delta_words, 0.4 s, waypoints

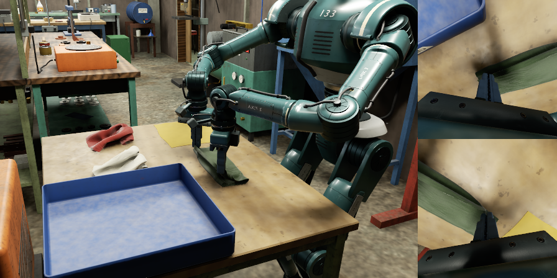R -33 475 1151, 0 100 1, -94 0 34, 2. L 43 474 966, -1 100 -1, 23 1 97, 2. Base. Camera 518, 1 37 93, 100 -2 0

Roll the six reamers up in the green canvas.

R left 3 down 5 near 1 cw 1 open 2 L left 2 down 5 ccw 15 open 1 B500500500
